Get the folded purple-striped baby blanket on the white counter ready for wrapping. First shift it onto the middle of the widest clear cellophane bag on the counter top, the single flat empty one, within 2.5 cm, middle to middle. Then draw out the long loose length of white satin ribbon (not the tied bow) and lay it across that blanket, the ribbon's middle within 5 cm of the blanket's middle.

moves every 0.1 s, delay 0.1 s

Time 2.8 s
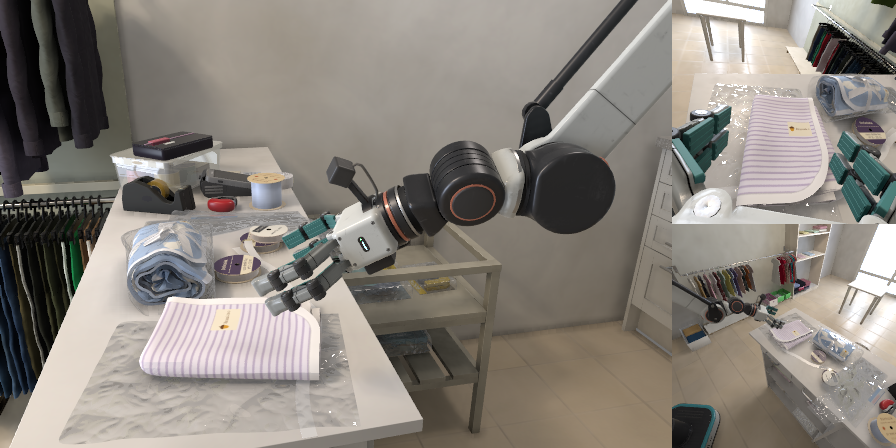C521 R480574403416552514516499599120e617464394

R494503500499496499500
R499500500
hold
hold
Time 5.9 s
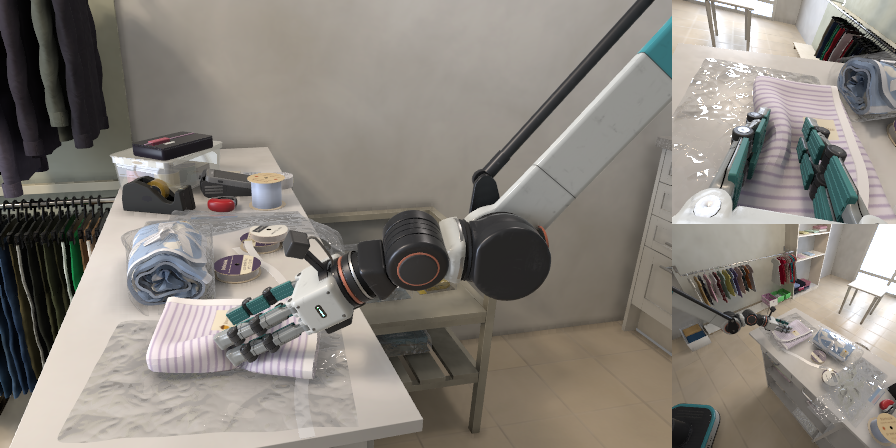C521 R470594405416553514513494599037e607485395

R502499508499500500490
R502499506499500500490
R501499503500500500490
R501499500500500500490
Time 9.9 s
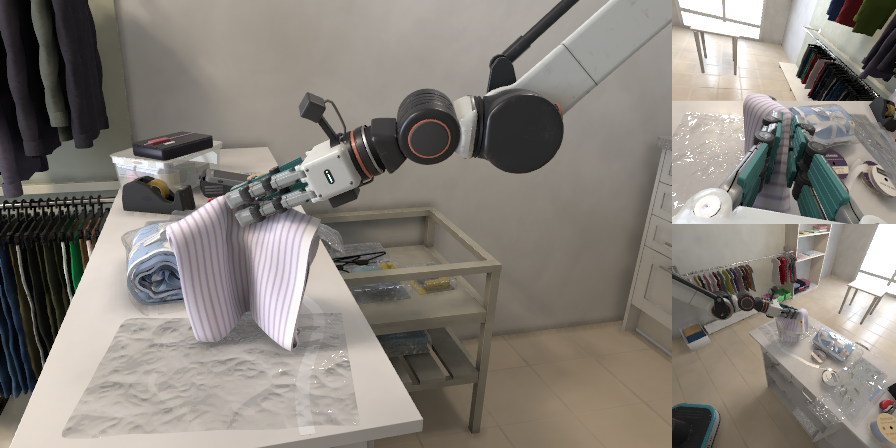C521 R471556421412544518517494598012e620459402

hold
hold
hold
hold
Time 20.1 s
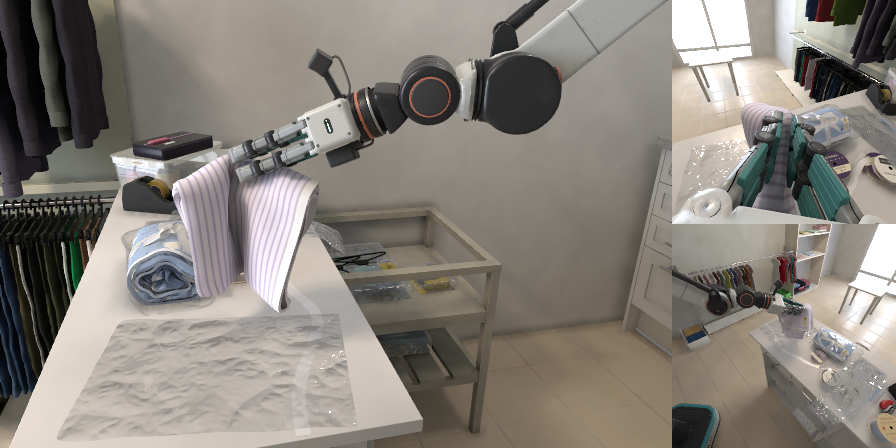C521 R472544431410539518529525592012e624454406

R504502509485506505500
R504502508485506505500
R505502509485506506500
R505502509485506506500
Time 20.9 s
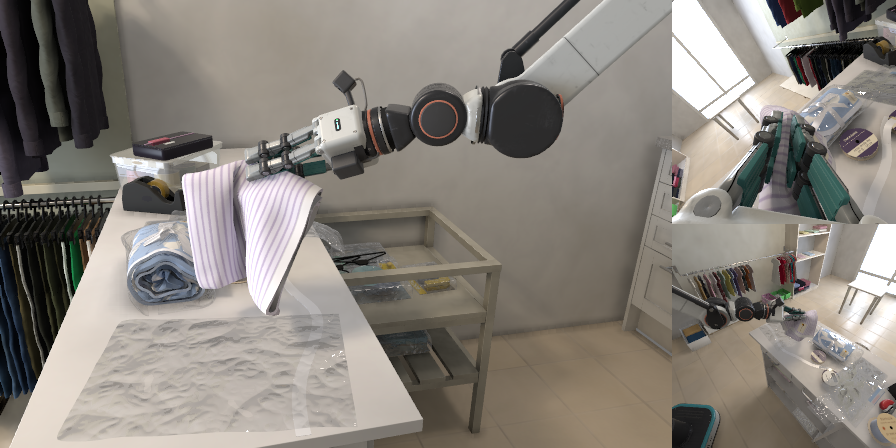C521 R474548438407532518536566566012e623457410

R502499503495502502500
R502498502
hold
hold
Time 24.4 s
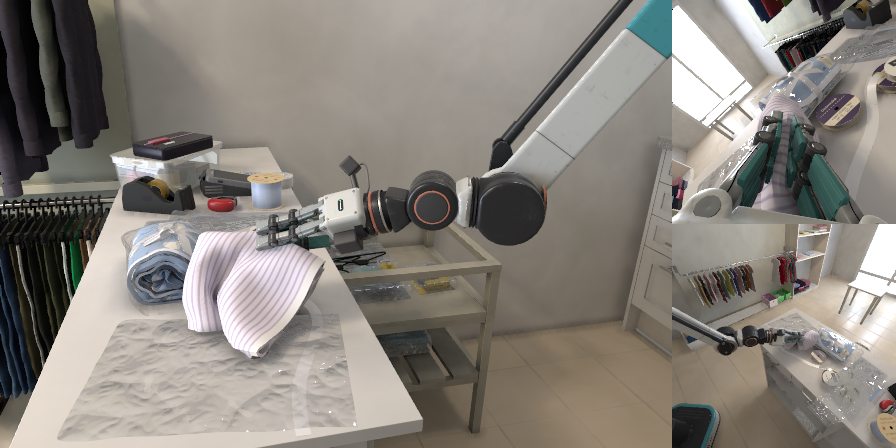C521 R476578444407531520537571560012e612478415

R500490496502499498500
R498483492504497495500
R496476488507495492500
R494471485509494490500
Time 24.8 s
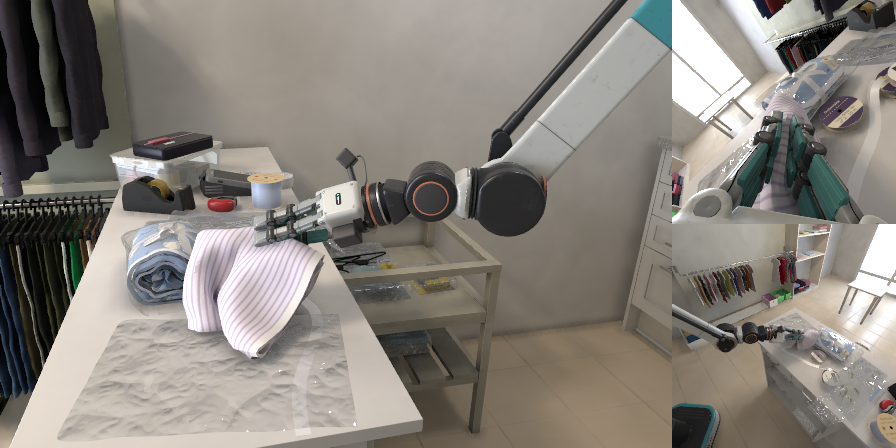C521 R474573441409536519539565565012e615471413

R492470486509493489500
R491472488509492488500
R489474489510491488500
R487476490510491489500
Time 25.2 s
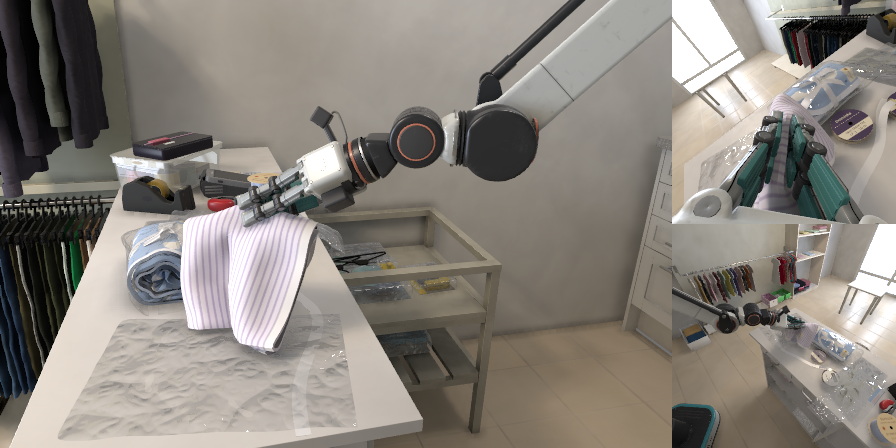C521 R469560435416552514541545580012e619463409

R487478491509491489500
R487479492509491489500
R487478493509491489500
R487479494510492489500
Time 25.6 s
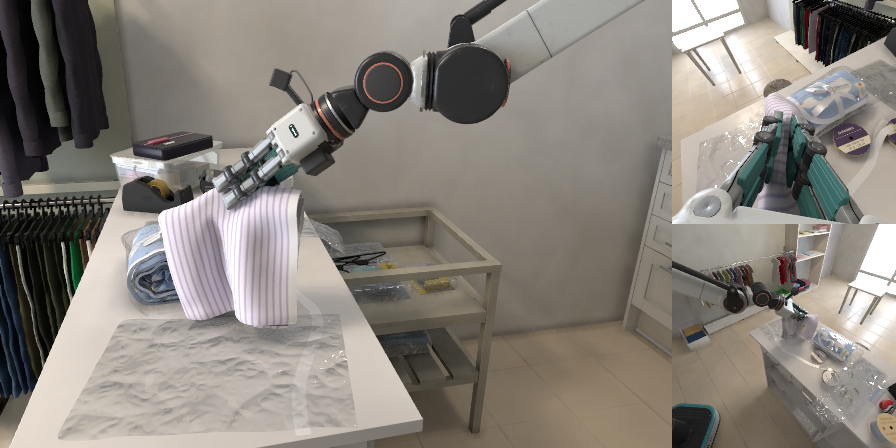C521 R463552431423563511536529589012e619462408

R487480494510492489500
R489483495508492491500
R491485496507494492500
R494488498506496495500
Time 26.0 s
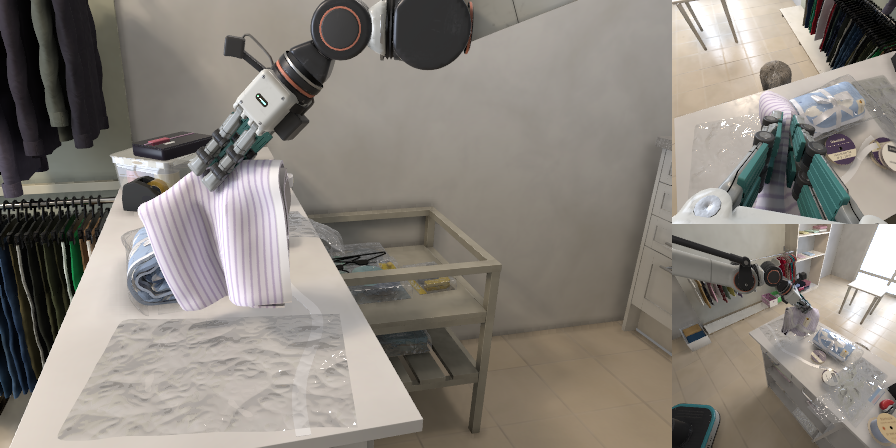C521 R457545429433574511528511595012e615468406

R498492499504497497500
hold
R501497500
R501498500500500500500
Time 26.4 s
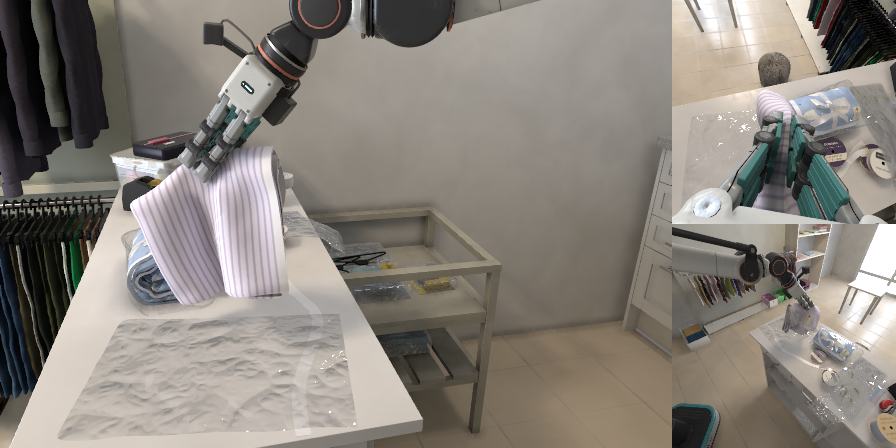C521 R456543428436576513525505597012e614470406

hold
hold
hold
hold
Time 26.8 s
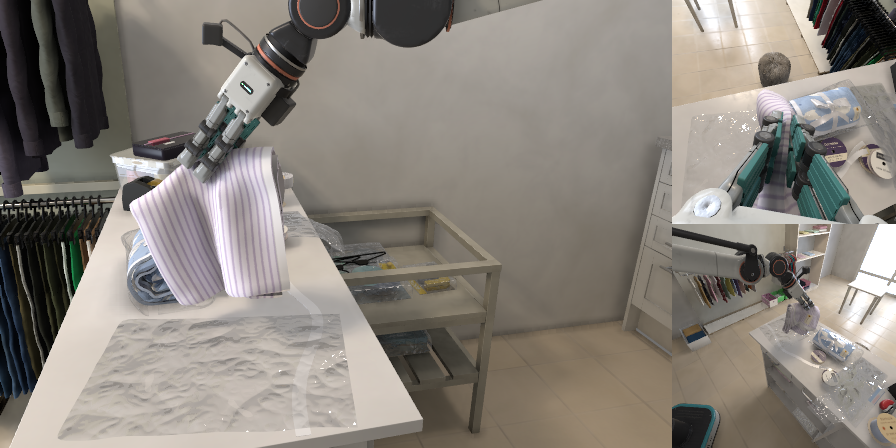C521 R456543428437576512525505597012e614470406

hold
hold
hold
hold
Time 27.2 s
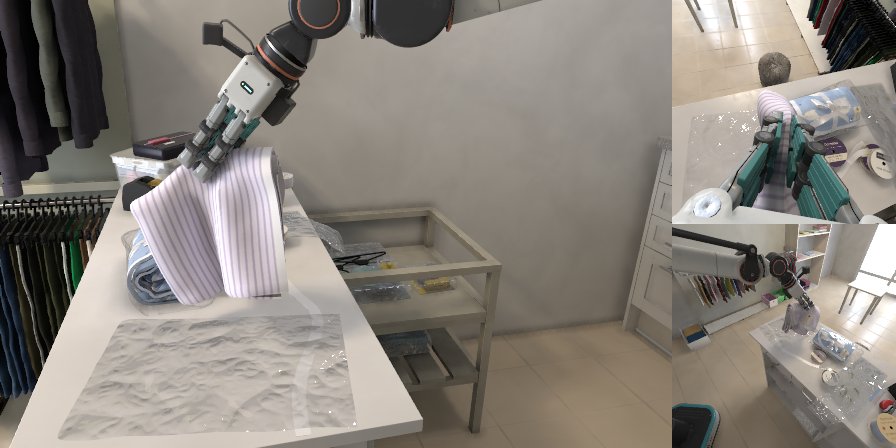C521 R456543428437576512526505597012e614470406

hold
hold
hold
hold
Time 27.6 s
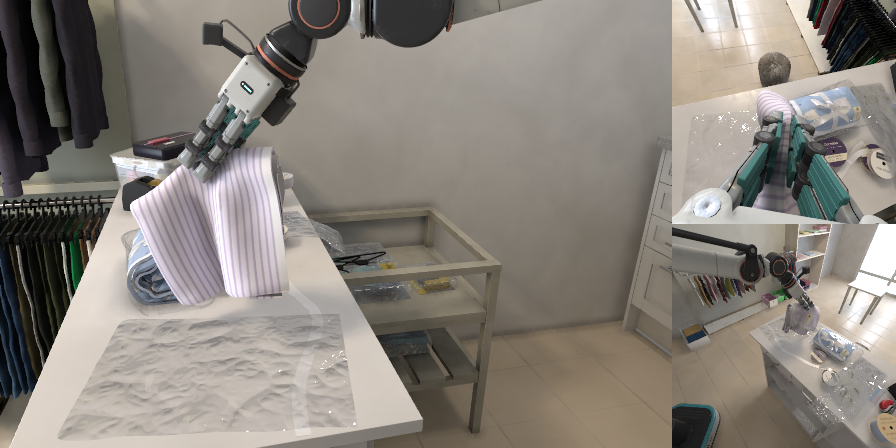C521 R456543428437576512526505597012e614470406

hold
R500499503
R498502505500501499500
R495507508
R493510510500501499500
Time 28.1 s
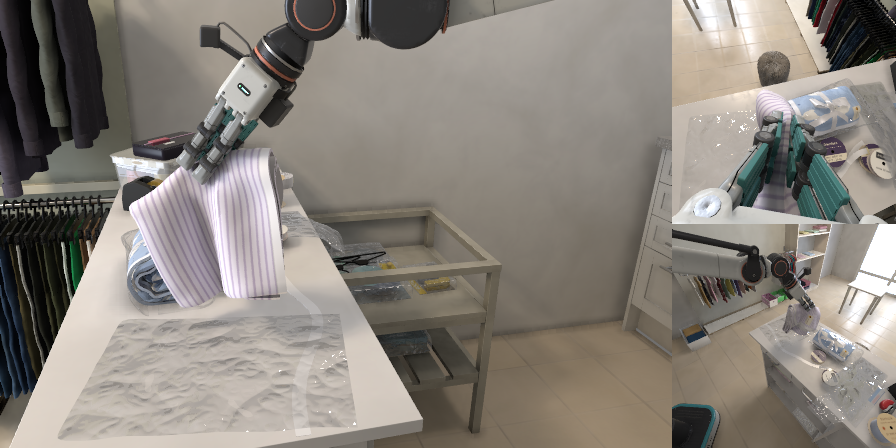C521 R454545430438577513527505596012e612474407

R495514509500501499500
R499516506500501499500
R506516501500501499500
R512514498500500499500
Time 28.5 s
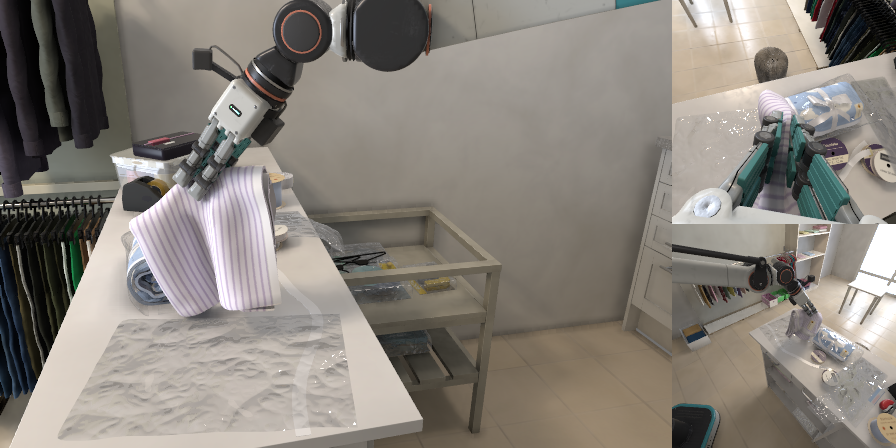C521 R453553433439578514528505596012e610480408

R516511496
R520509495
R522508495
R522507495500499499500
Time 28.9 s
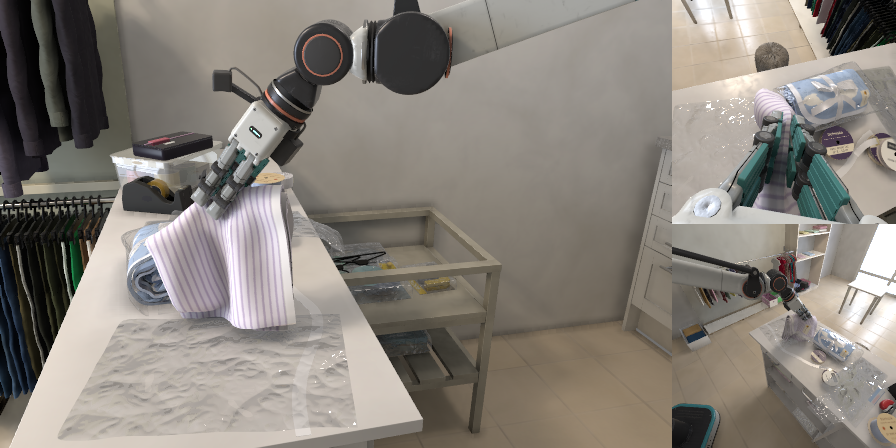C521 R461558431439578513528505596012e613472407

R519506495
R516505496
R512503497
R508501499
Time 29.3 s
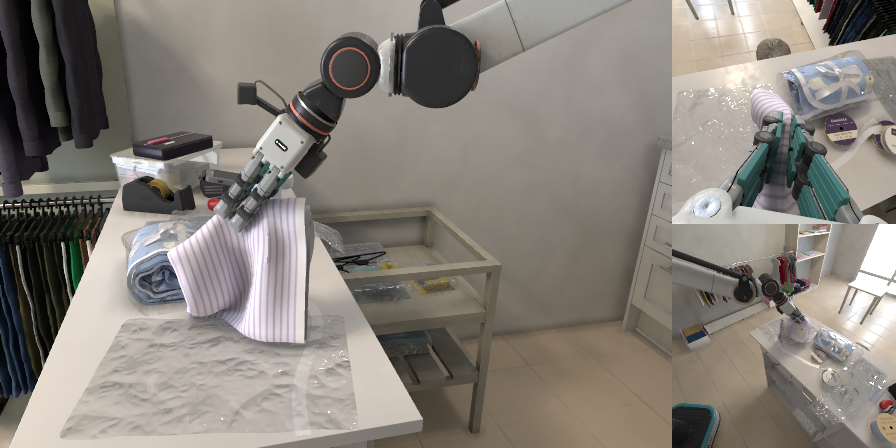C521 R467561428439578513527505596012e616467406

R505499500
hold
hold
hold
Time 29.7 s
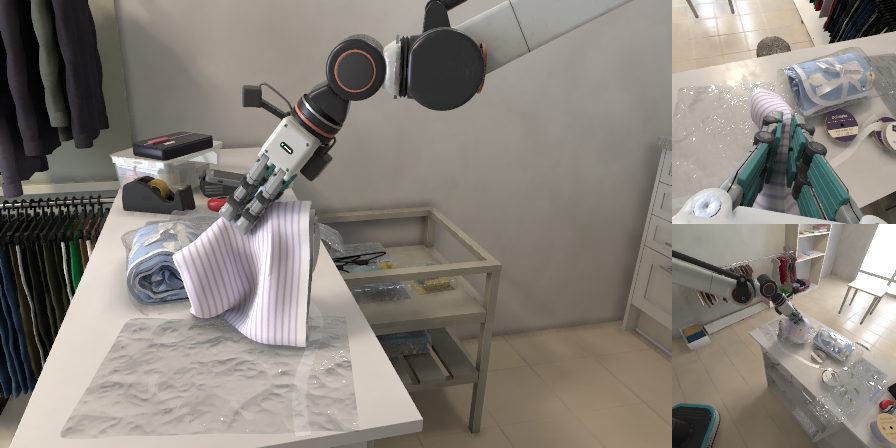C521 R468562428440579513527505596012e616466406

hold
hold
R502497502500501499500
R503496504500501498500
R504496507499501497500
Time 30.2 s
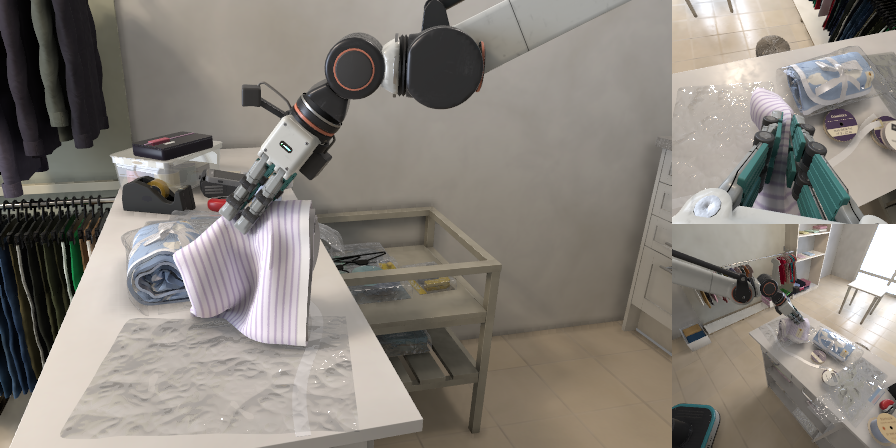C521 R468561429441580513528505596012e616466406

R506496510499501496500
R506497512499501497500
R506498511500502499500
R506499506
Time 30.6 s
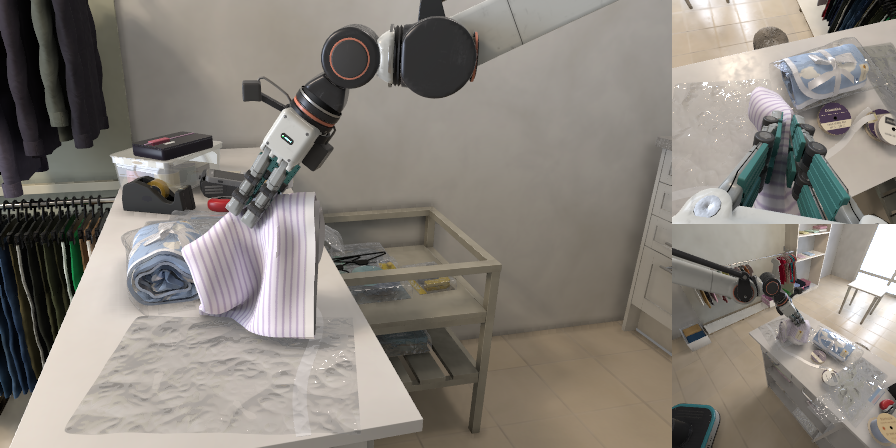C521 R470561434444582513530505595012e616466408

R504500499501500502500
R501499490502499504500
R499497482503499504500
R498495477503499503500
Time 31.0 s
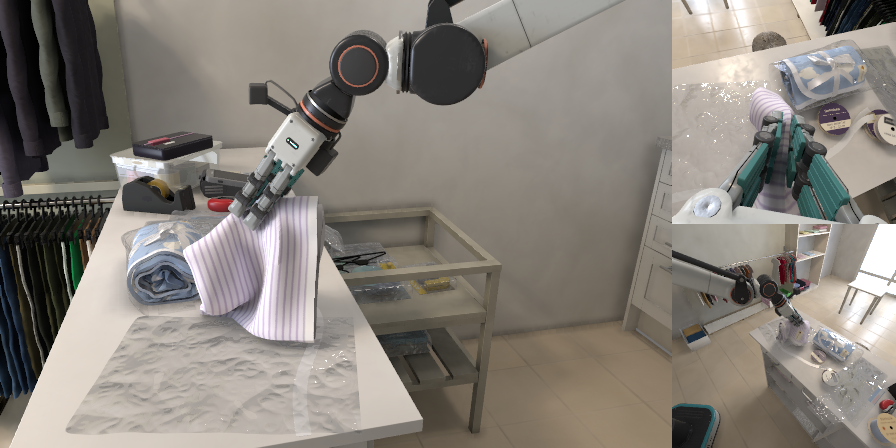C521 R470561430441579515529504596012e617465406

R498495476504499503500
R498496476505499505500
R498497475506499507500
R499500475507500510500
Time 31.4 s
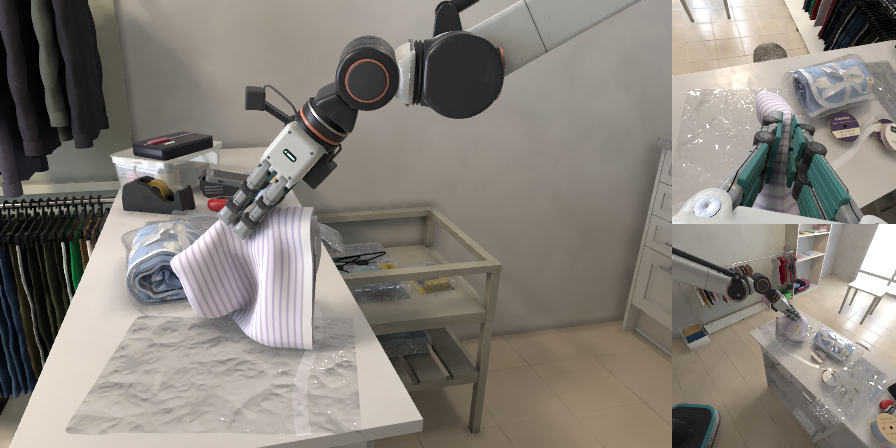C521 R468560419435573519528499596012e617463400

R500503476507500512500
R501506476507500513500
R501508478506500514500
R501509480505499513500
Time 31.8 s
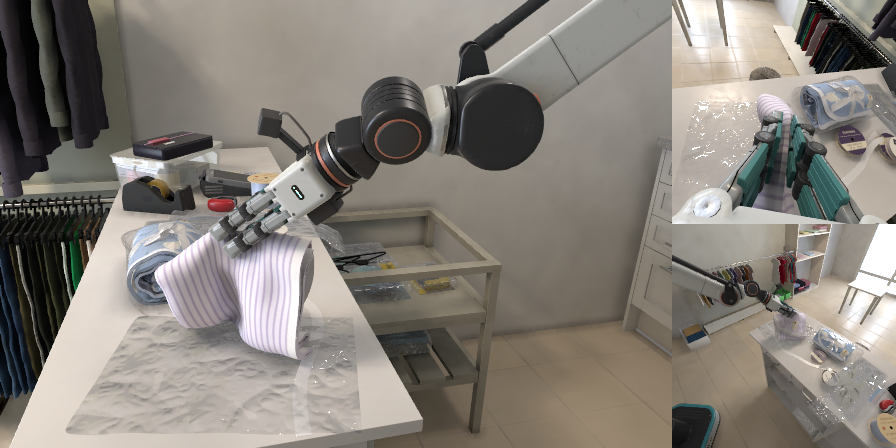C521 R468564408422556526529495596012e616465393

R501509485504499510500
R501506490502499507500
R501503494501500504500
R502500497501500502500
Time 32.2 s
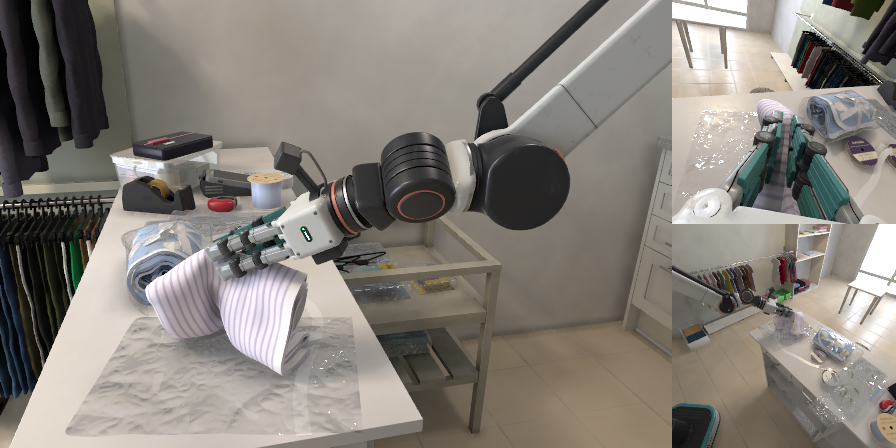C521 R467567403416546527528495596012e614469390

hold
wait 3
R501498500
hold
hold
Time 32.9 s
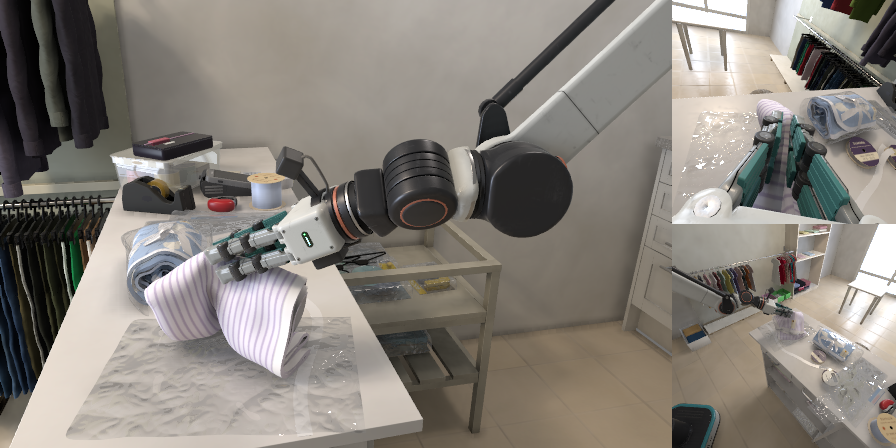C521 R467567403415545527528494596012e614469390

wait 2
R501500499
R501503496
R500508491500500500500
R500512487500500499500
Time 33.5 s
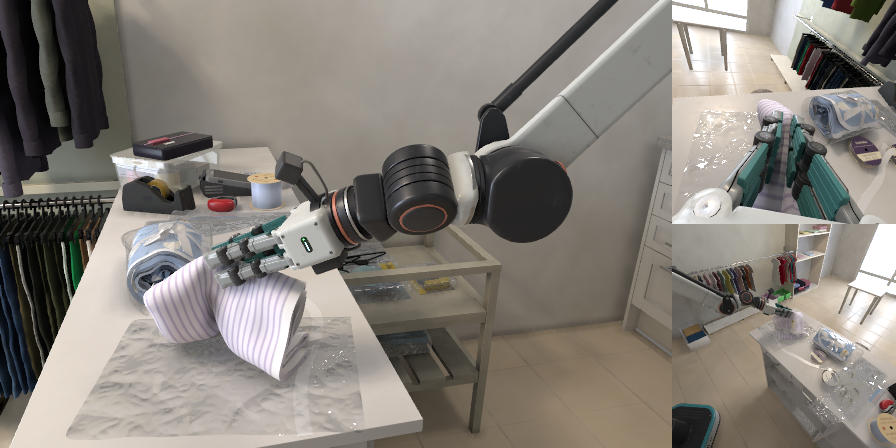C521 R467571400415546527528495596012e613471389

R499517485499500498500
R499520484499500498500
R499522485499500498500
R500522487500500497500
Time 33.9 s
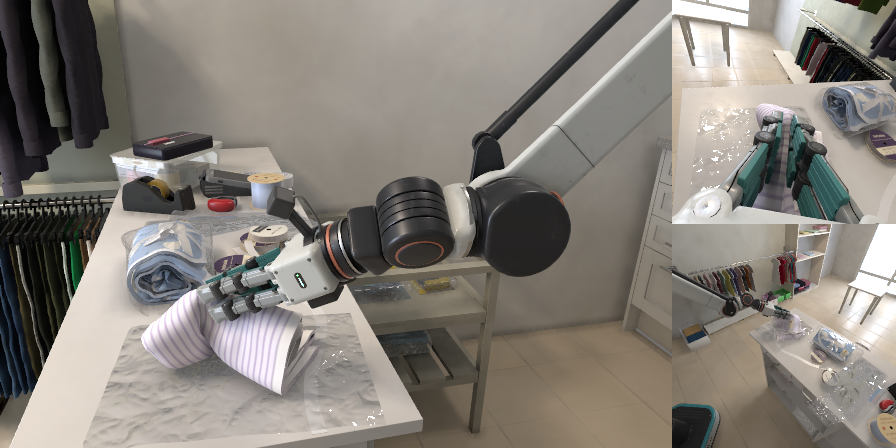C521 R466579394417548527528495596012e610478385

R500521490500500497500
R500520491499500497500
R500517493
R500514495500500498500
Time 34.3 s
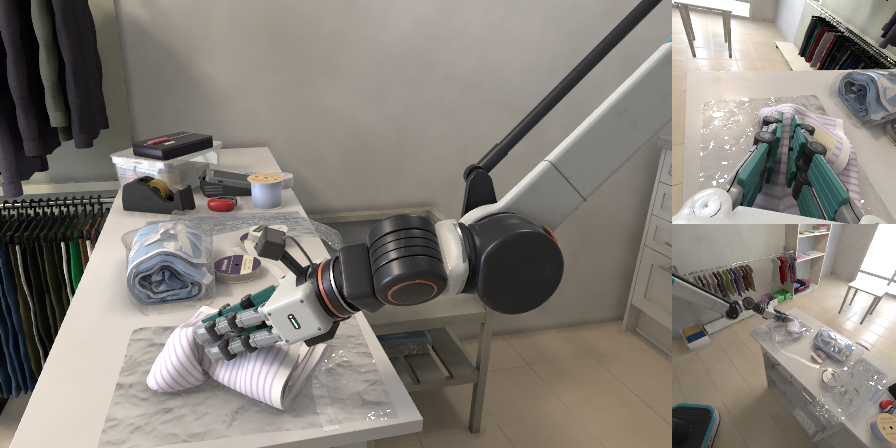C521 R465590389419552527528495596012e608486383

R501509496
R501504498499500499500
hold
R501499501
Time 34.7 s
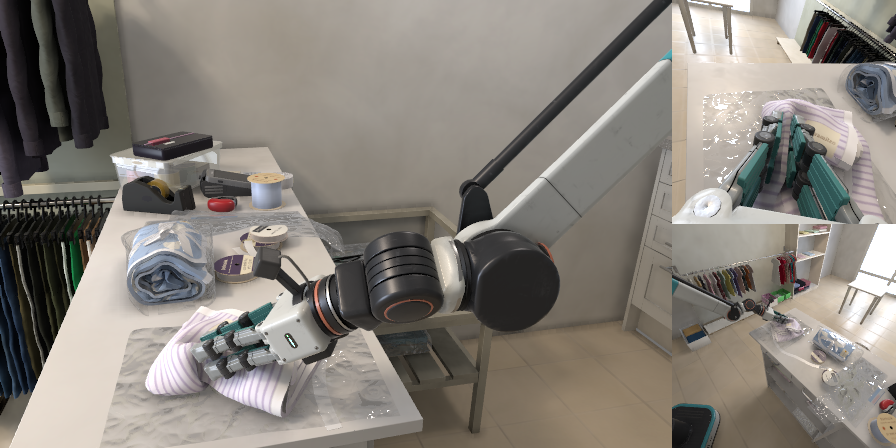C521 R465592388419553526528495596012e607488383

R501499500
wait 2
R500498501
R499498501500499500500
R496498501500498500500
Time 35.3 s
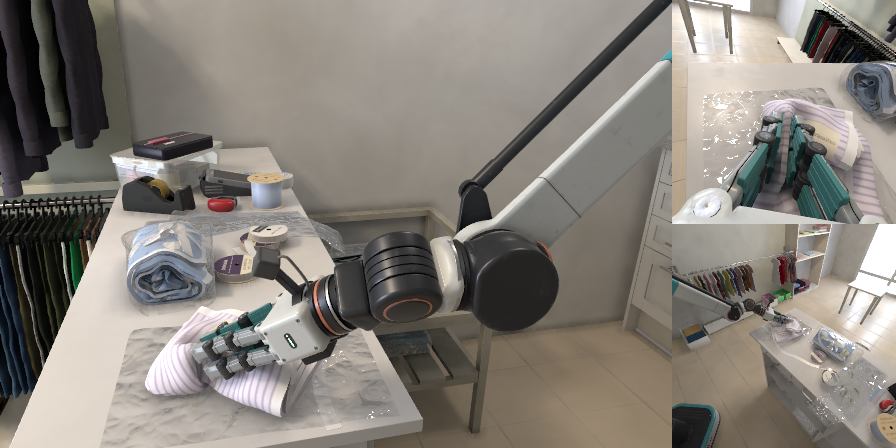C521 R464592388419553526528495596012e607488383

R493498502500497501500
R491498502500497501500
R489497502500496500500
R489497502500495500500
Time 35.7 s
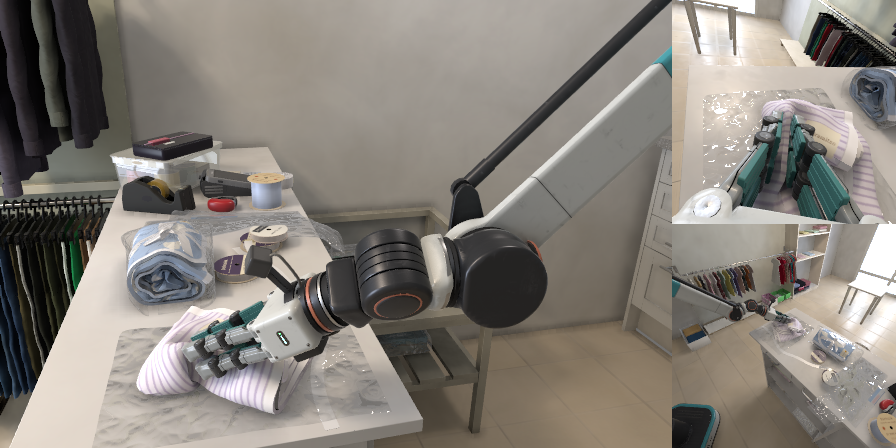C521 R460592389418553523523494597012e606491384

R489497502500496500500
R490497502500496500500
R492498502
R496498502500498501500
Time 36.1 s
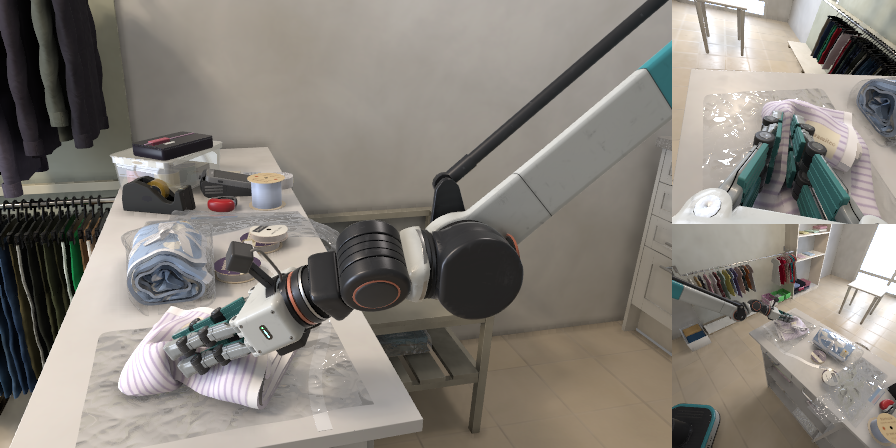C521 R455592390417553518518494598012e605494386

R498497500500498501500
hold
hold
hold
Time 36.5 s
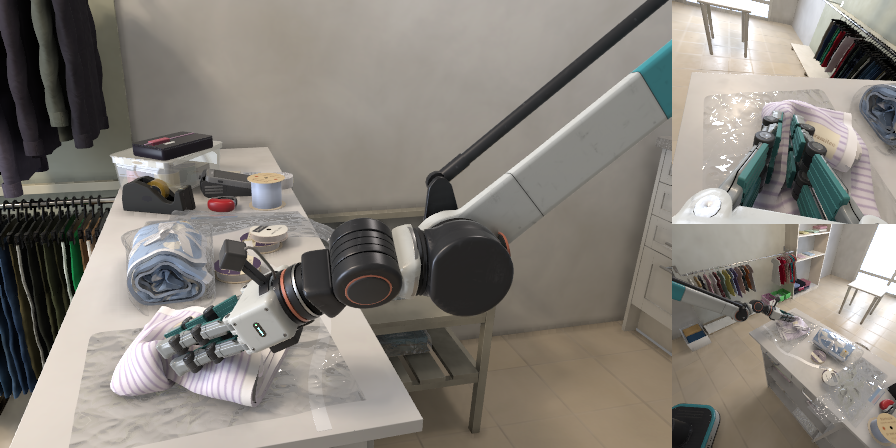C521 R454591390417553517517494598012e605494387

hold
R501498501500501500500
R501498501500502500500
R500498501500505500500
R500498501500508501500
R500498501500509501500
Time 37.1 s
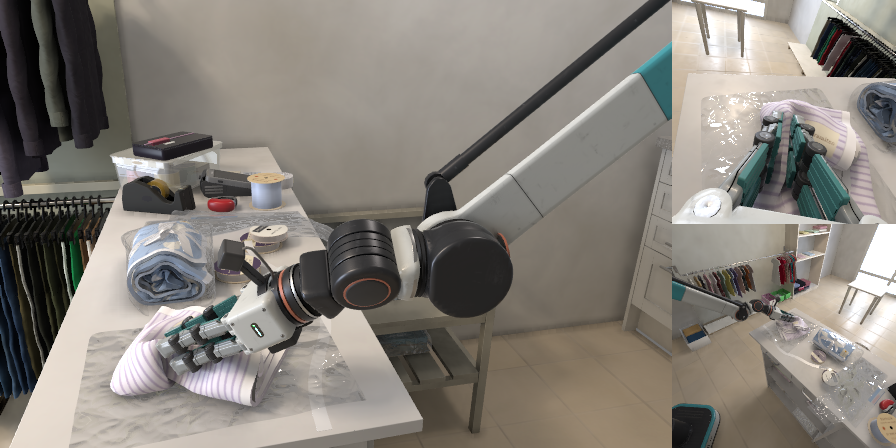C521 R454591390418552523524495597012e605496385

R500498501500510501500
R500498502500510501500
R501497501501509500500
R501497501501507500500
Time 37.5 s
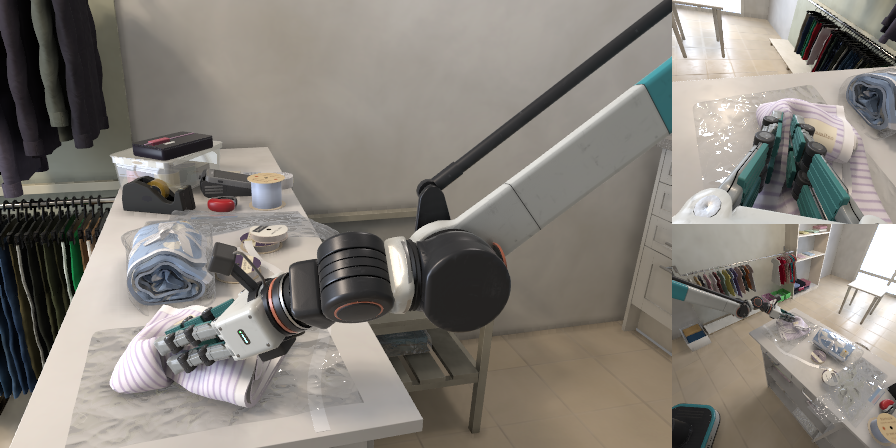C521 R453591391421552533536495593012e604499382

R501497501500504501500
R502495503500502500500
R503492505500501499500
R504487508499501498500
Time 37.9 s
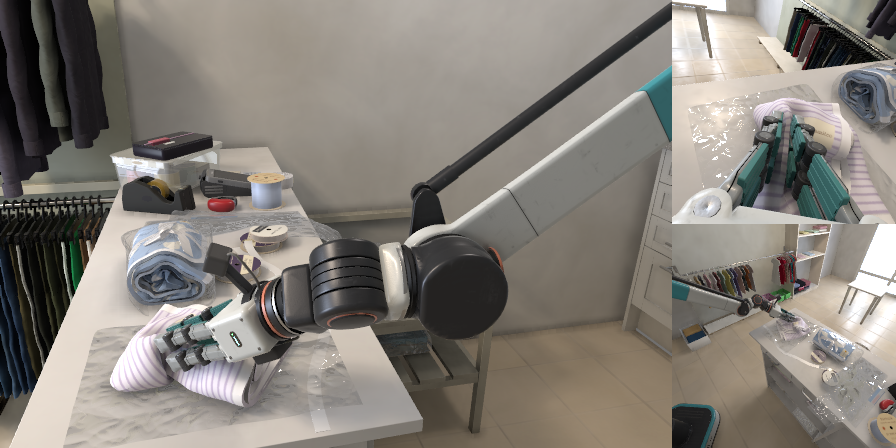C521 R453590391423552538541494591012e605499381

R505482512498500497500
R506476516497499496500
R506473518497499495500
R506471518497499494500
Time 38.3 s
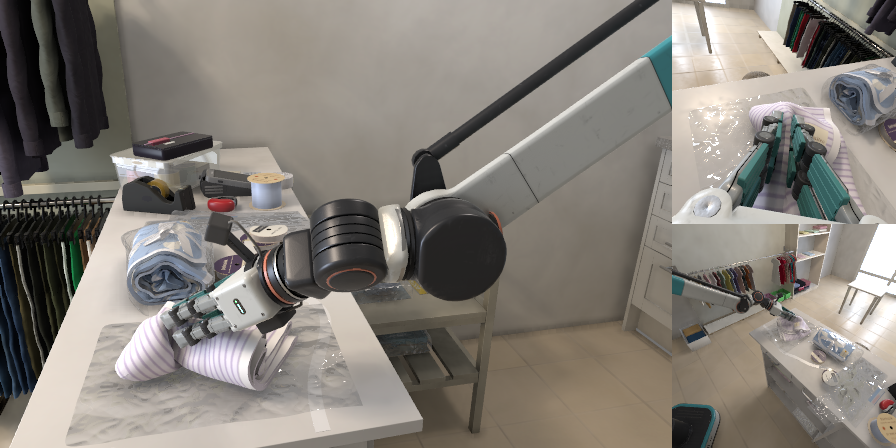C521 R455582397426557535540496592012e607488386

R506471519496499493500
R506472520495498493500
R506473522495497493500
R505475523495496493500
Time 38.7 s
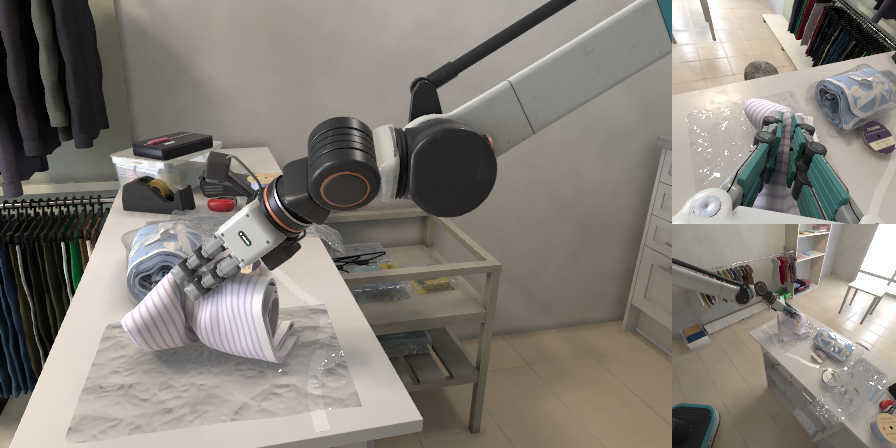C521 R457571406432567529537498593012e610478392

R505477524494496492500
R505479525494496492500
R504480526494496493500
R504483526495497495500
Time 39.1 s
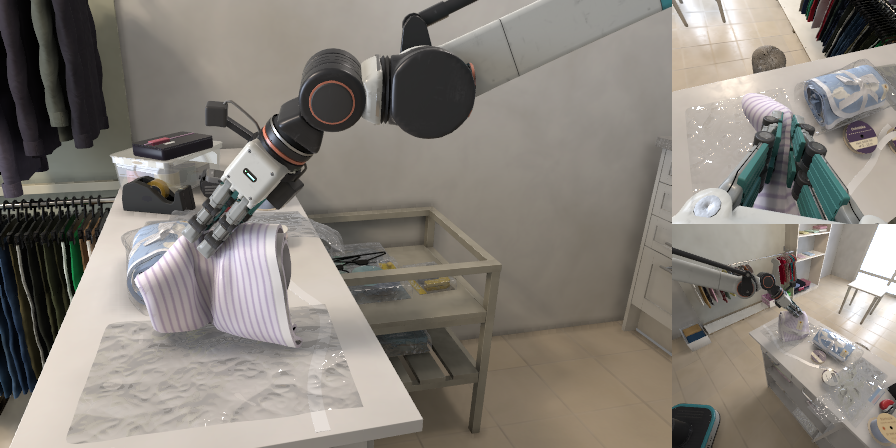C521 R459561418440578517530502595012e612474400

R505485525496497496500
R506489523497498497500
R508493521
R511498517
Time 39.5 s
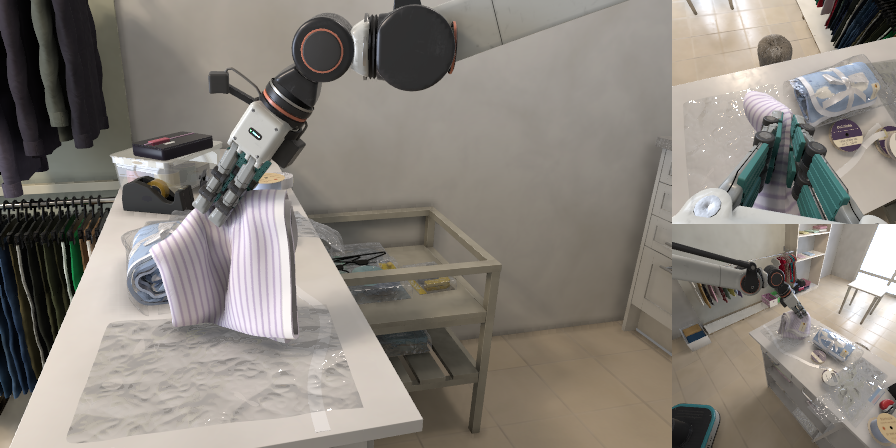C521 R461557428443581512528505596012e613472406

R514502514
R517505511500501500500
R518506508
R517506506500501500500
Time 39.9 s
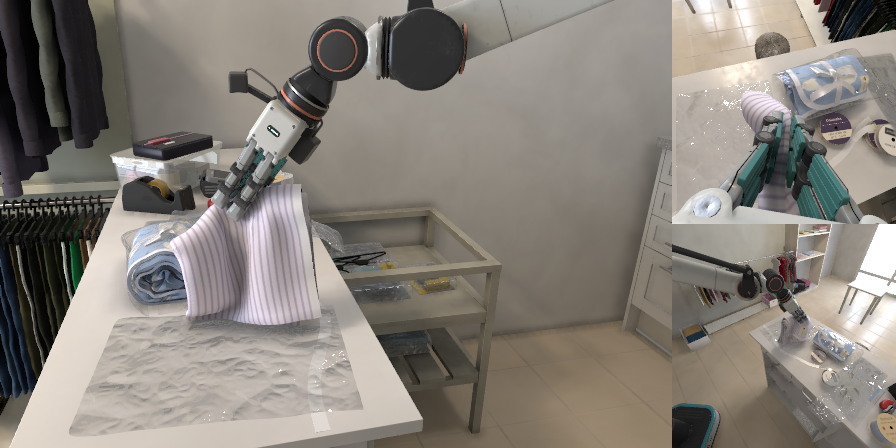C521 R467559432443581512529505596012e616467408

R515505504500501500500
R511503503
R507501502
hold
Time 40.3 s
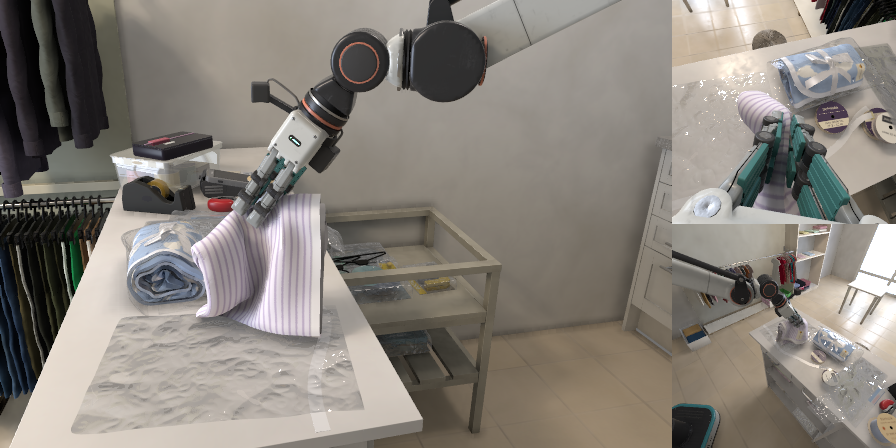C521 R472562434443581513529505595012e618464408

hold
hold
hold
hold
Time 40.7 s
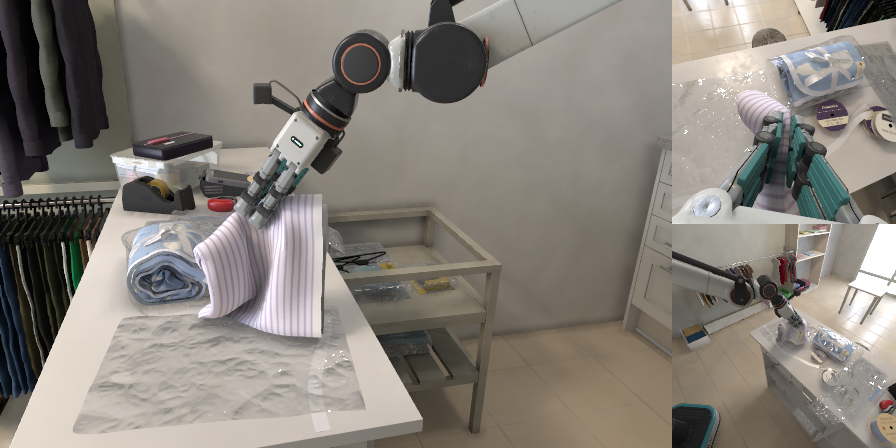C521 R472562434443581513530505595012e618464408

hold
hold
R502497497500500501500
R501497493501500502500
